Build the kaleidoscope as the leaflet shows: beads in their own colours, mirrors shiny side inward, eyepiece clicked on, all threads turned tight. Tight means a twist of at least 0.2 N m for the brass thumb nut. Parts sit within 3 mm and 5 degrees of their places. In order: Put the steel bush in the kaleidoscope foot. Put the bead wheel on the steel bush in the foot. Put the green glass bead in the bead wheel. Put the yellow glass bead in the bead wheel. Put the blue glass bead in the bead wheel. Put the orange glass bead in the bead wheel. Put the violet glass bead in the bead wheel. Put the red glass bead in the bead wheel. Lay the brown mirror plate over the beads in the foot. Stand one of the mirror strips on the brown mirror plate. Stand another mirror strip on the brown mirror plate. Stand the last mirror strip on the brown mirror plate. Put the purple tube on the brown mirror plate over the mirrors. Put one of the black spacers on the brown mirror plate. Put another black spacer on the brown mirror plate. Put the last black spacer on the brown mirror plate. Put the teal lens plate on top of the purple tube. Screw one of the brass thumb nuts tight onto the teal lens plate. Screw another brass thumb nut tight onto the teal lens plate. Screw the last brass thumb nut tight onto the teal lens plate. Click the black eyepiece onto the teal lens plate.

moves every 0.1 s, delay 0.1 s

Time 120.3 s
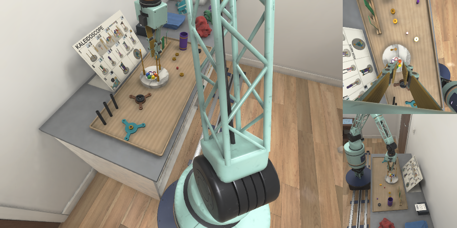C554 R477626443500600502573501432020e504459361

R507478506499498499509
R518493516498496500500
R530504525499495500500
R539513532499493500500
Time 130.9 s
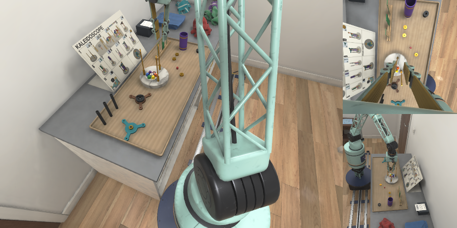C554 R487614460499600500590501457029e510461365

R542538523501502499500
R536546519
R529552515502501498500
R521557510
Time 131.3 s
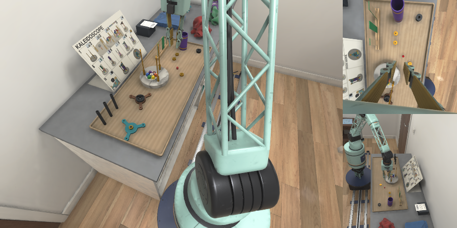C554 R504631469499600499589500455029e517470378

R514558507502501499500
R508553504
R503544502
R500532500
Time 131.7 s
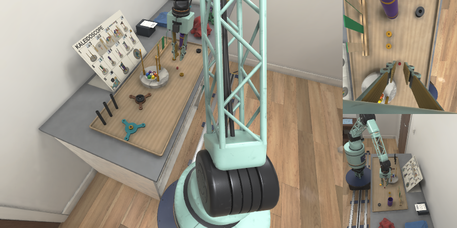C554 R510655472499600499589500454029e519482392

R500521499
R500511499
R499505500
hold
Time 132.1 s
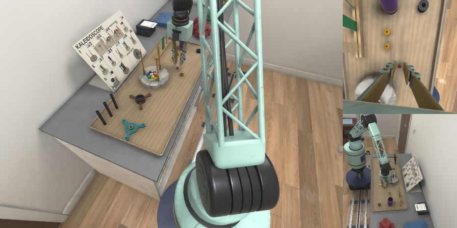C554 R510663472500600500589500454029e519487397

hold
hold
R501506500
R501512500
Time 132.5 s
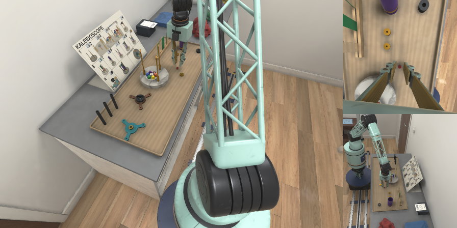C554 R509663472500600501589500454029e518487397

R500514500
R500511500
R500507500
R500504500
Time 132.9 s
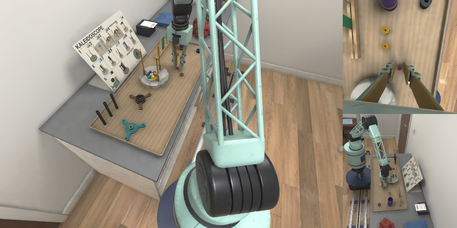C554 R510668472500600500589500454029e518490399

hold
R500500500500500500481
hold
hold
hold
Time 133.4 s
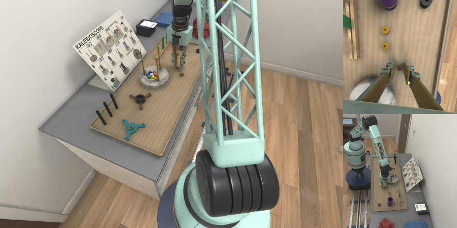C554 R510669472500600500589500454029e518490400

hold
hold
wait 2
R500493500
R500483500
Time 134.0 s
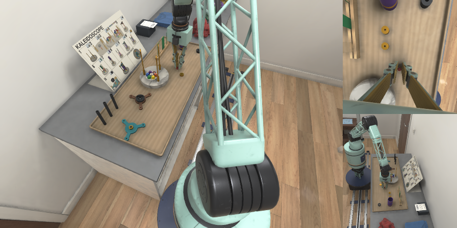C554 R510669472500600500589500454014e518490400

R500467499
R499455499
R496446497
R492443495
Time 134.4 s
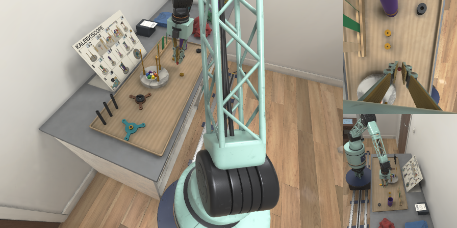C554 R510656471500600501589501454014e519482393

R485443491498502500500
R479446487
R472451483498503499500
R466456479499503500500
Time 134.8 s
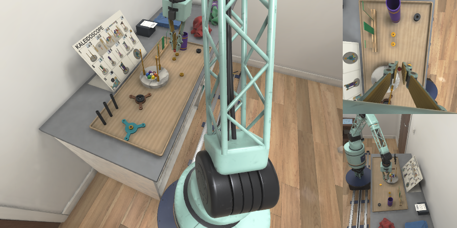C554 R504632468500600501588501452014e517469378

R459466475499504500500
R456476472498504500500
R455493472498503501500
R459510473498502501500
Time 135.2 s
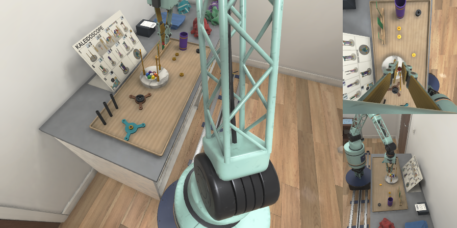C554 R487616457501600502585500447014e510460364

R471529482
R485543491
R496554497
R499558499
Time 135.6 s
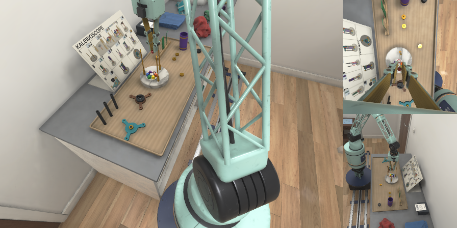C554 R474626449502600500584499446014e502463365

R500553500
R500545501
R501532500
R501521499
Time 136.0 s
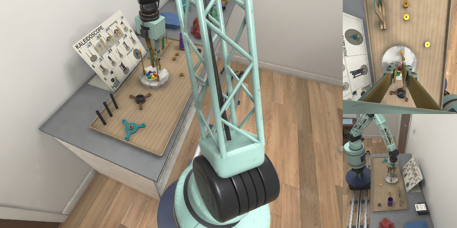C554 R474649449501600499584499446014e498473378

R500509499
R500504500
R500502500
hold
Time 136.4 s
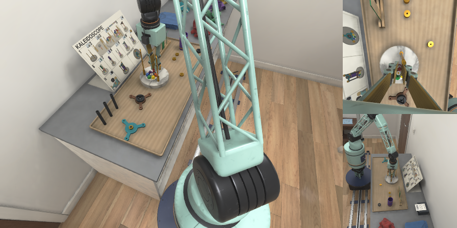C554 R474654449500600500584500446014e497476381

hold
hold
R500503500
R500506500
R500508500
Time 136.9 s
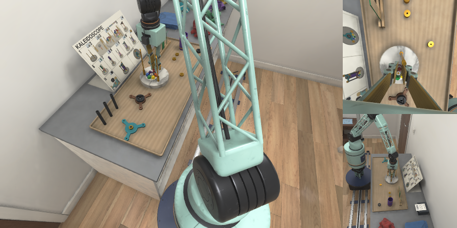C554 R474655449500600500584500446014e497476381

R500507500
R500505500
R500503500
hold
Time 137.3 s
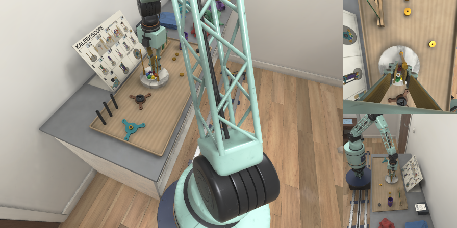C554 R474658449500600500584500446014e496478383

hold
hold
R500500500500500500510
R500500500500500500505
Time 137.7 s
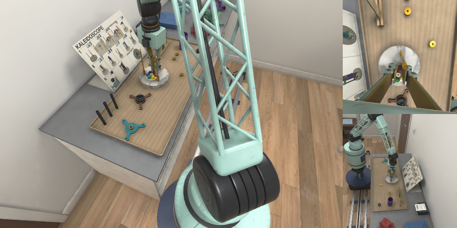C554 R474658449500600500584500446014e496478383

hold
hold
hold
hold
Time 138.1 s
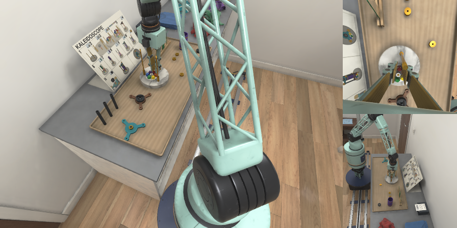C554 R474658449500600500584500446019e496478383

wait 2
R500493500
R500483500
R500466500
R500454500
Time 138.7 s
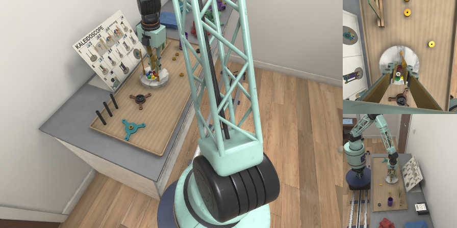C554 R474655449500600500584500446019e497476381

R500444500
R499441500
R499441498499501500500
R497444493499502500540
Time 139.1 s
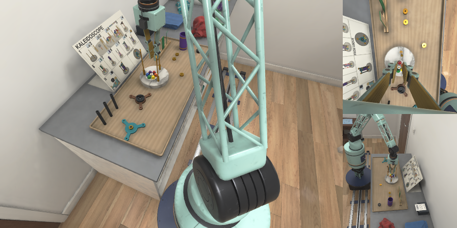C554 R474632449500600501584501446019e501465368

R493459482499505500540
R487478470499508500540
R482501459498510499540
R480517453498511499535
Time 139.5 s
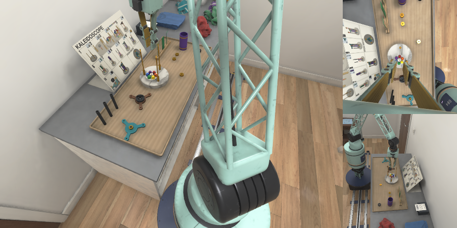C554 R471614441499600502580501440031e504455354

R480531453499511500500
R482536455499510501500
R483541459499509501500
R484545462498508501500
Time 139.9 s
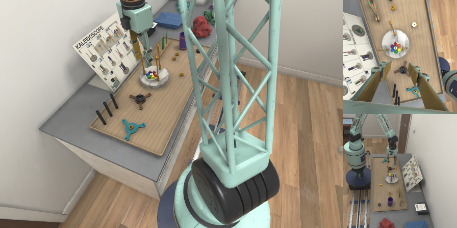C554 R463625422501600502569501428066e497454348

R486548465498506501500
R488549470499504501500
R491546477499502501500
R494540485
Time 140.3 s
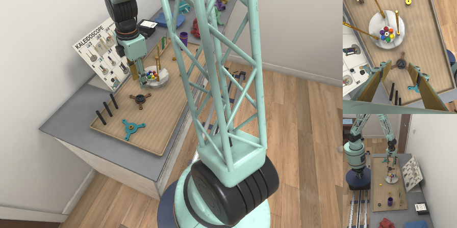C554 R456646406501600501562500421066e487460354

R497530492
R499519498
R501510500
R500505500
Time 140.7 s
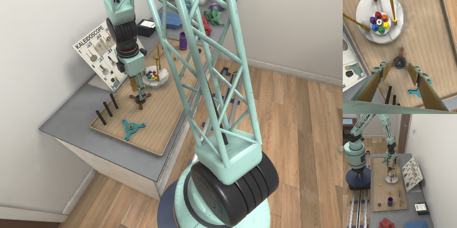C554 R455660402501600500561500421066e480467361

hold
hold
hold
R500506500
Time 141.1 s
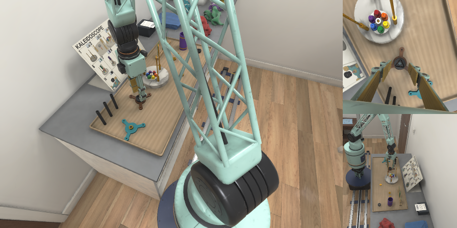C554 R455661402500600500561500421066e479468362

R500512500
R500515500
R500513500
R500509500
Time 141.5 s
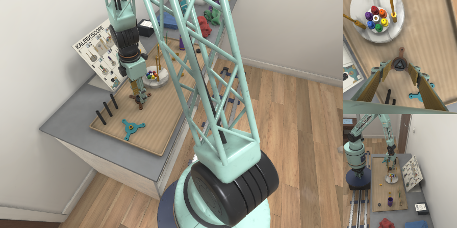C554 R455666402500600500561500421066e478471365

hold
hold
R500500500500500500474
hold
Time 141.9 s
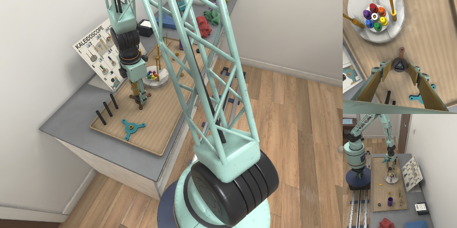C554 R455667402500600500561500421066e477472367

hold
hold
hold
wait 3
R500493500
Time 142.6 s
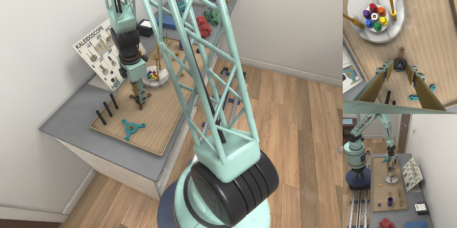C554 R455667402500600500561500421048e477472367

R500483500
R500467500
R501455502
R502446505500499500500
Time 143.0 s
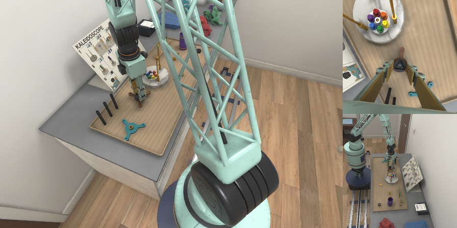C554 R455660402500600501561501421048e480467361

R503443509499498500500
R505442515499496499500
R508444520499494499500
R511448527499493499500
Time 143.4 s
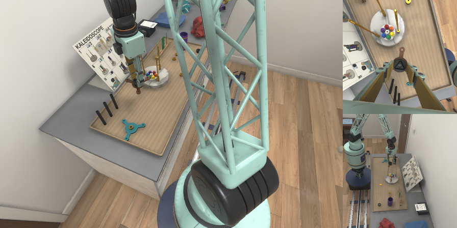C554 R456636406499600501564501423048e491455346

R513453534499492499500
R516461542500490499500
R519469547500488499500
R521479552500488499500
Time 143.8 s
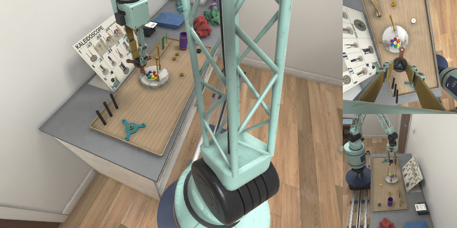C554 R462615420499600500573500432048e501450342

R521489554501489499500
R518501547502492499500
R514509535502496499500
R508513520
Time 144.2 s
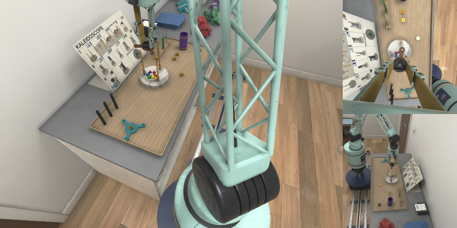C554 R470609441499600498583499445048e504455353

R504513508
R501509502
R500506500
hold
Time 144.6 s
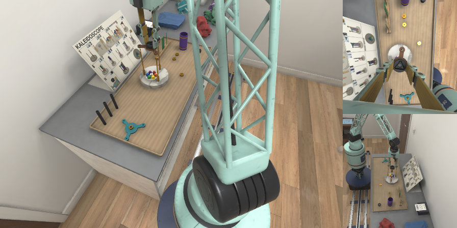C554 R472614446500600500584500445048e504458358

hold
hold
R500502501
R500505501500499500500
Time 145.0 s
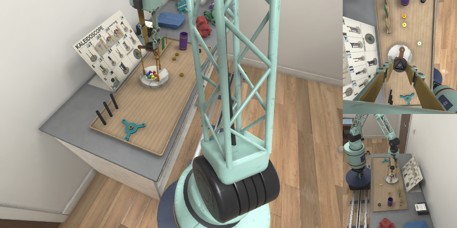C554 R472614446500600500584500445048e504458358

R500507501
R500506500
R500504500
R500503500
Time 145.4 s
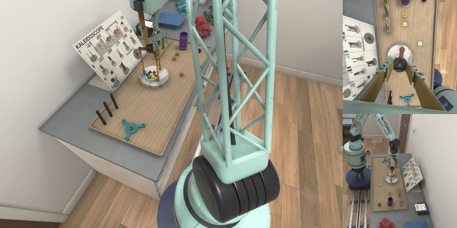C554 R472617446500600500584500446048e503459359

hold
hold
hold
R499506500
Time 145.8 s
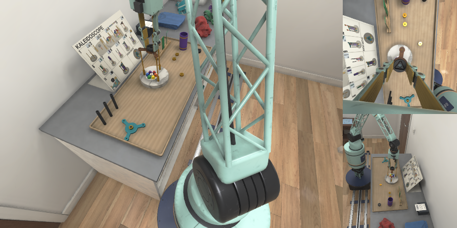C554 R472618446500600500584500446048e503459360

R500514500
R500521500
R500523500
R500524500
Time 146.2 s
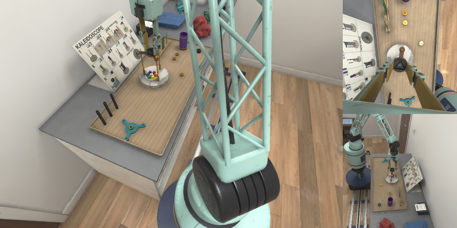C554 R472624446500600500584500446048e502461362

R500524500
R500524500
R500524500
R500524500
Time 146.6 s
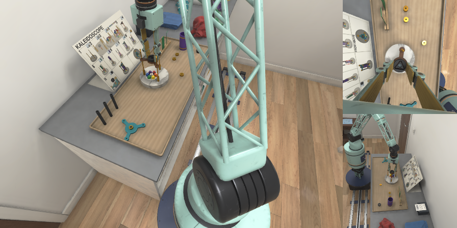C554 R472635446500600500584500446048e500465368

R500524500
R500524500
R500523500
R500520500
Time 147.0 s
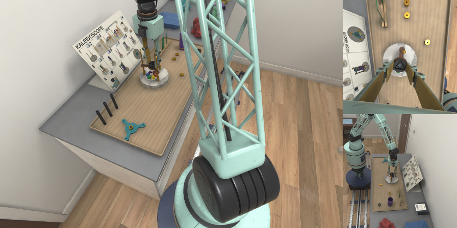C554 R472646446500600500584500446048e498470374

R500514500
R500507499
R500504500
hold
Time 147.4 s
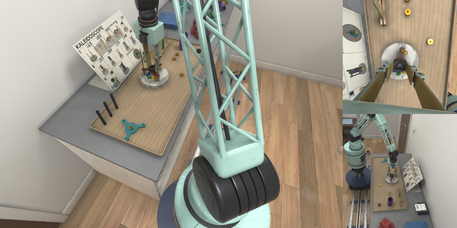C554 R472651446500600500584500446048e496473378

hold
R500500500500500500510
R500500500500500500507
hold
hold
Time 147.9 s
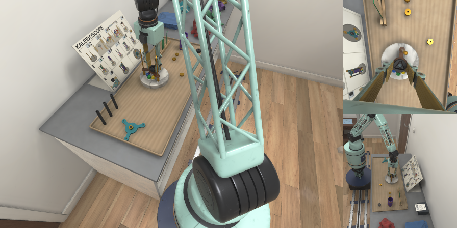C554 R472651446500600500584500446054e496473378

hold
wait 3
R500493500
R500482500
R500465499
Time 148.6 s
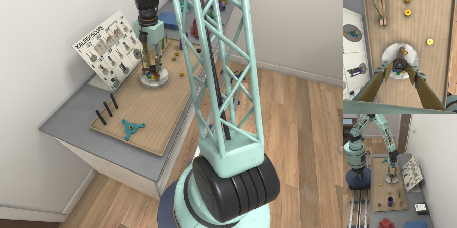C554 R472649446500600500584500446055e497473377

R500453500
R500443500
R501441503499500499463
R503447513499499499500
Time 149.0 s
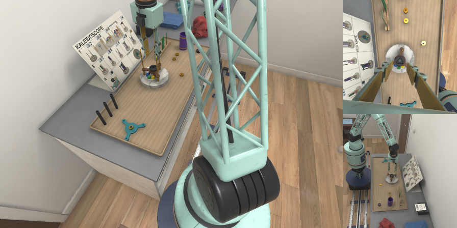C554 R472628446500600501584501446055e501464366

R505458528499498500500
R509474545499497500500
R512488556499496500500
R513501562500496500500
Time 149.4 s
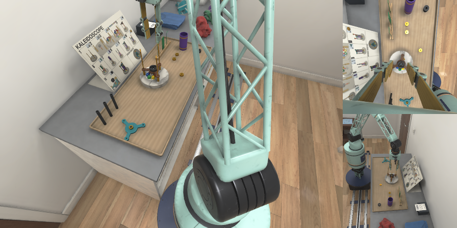C554 R475612460500600500586500449052e504461364

R513507562501496500500
R513512561502496500500
R513517561503496500500
R513519561503496500500
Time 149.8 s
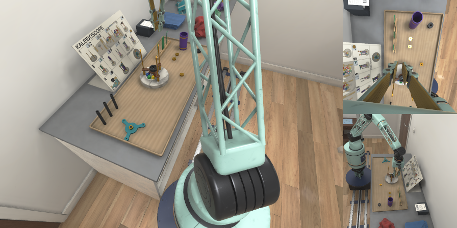C554 R480614486500600497589499455018e506475383

R512521560503496500500
R512524559503497500500
R512525558503497500500
R512527557
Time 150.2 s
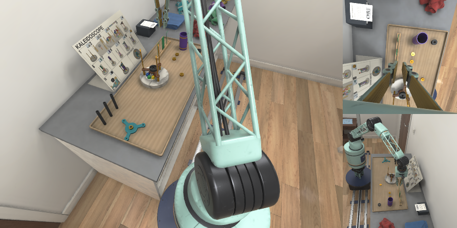C554 R486623511500600497591499460018e507495402

R512529553504498500500
R510529547504498500500
R508529540
R505525526
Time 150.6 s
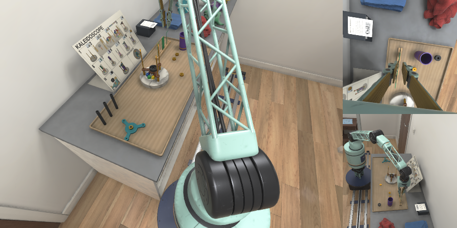C554 R490634532500600498593499462018e509520419

R503520513
R501511505
R500507502
R500502500
